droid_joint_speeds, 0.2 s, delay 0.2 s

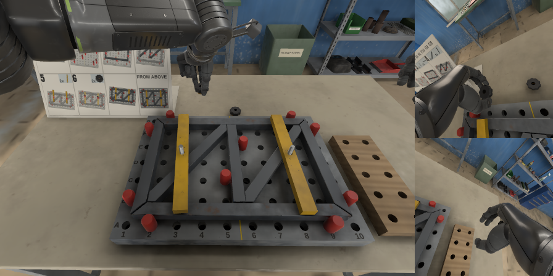R joints 115 75 -72 111 77 -97 49, 456 -392 232, 1 0 -100, 96 -29 0, 40, tips 15 19 124, 24 74 125, 6 74 126, -10 40 66, -21 39 59. L joints 123 8 -112 76 81 -76 88, 615 15 131, 1 0 -100, -95 -32 -1, 29, tips 15 -26 124, 24 -69 125, 6 -70 125, -10 -42 56, -22 -42 51. Torso joints 208. Base. Head 0 41. Camera 141 -3 442, 67 0 -74, 0 -100 0

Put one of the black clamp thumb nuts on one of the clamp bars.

[0.00, 0.00, 0.00, -0.01, 0.00, 0.00, 0.00, 0.59, 0.000, 0.000, 0.000, 0.000, 0.000, 0.000, 0.000, 0.000, 0.000, 0.000, 0.000, 0.000, 0.000, 0.000, 0.000, 0.24, 0.17, 0.09, 0.75, 0.20, -0.47, 0.88, 0.86, 0.000, -0.005, -0.003, 0.000, 0.005, 0.000, 0.000, 0.000, 0.000, 0.000, 0.000, 0.000, 0.000, 0.000, 0.000, 0.000, 0.000, 0.000, 0.00, 0.00, 0.00]
